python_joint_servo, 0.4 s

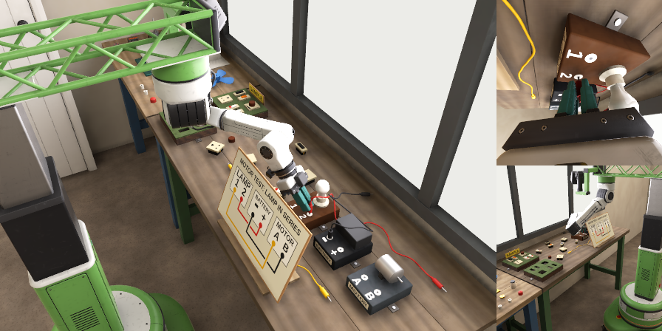R joints -75 57 115 129 -50 -59 0, 636 -135 78, 28 -51 -81, 87 49 -1, 12. Torso joints 474. Base. Camera 57 -937 1060, 33 70 -64, 89 -45 -3
arm.servo_j([-1.304, 0.998, 2.004, 2.259, -0.876, -1.023, -0.003])
arm.gripper.move(0.012)
torso.move(0.474)
base.move(0.000, 0.000, 0.000)

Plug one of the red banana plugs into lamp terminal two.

arm.servo_j([-1.309, 0.984, 2.047, 2.216, -0.850, -0.986, 0.016])
arm.gripper.move(0.000)
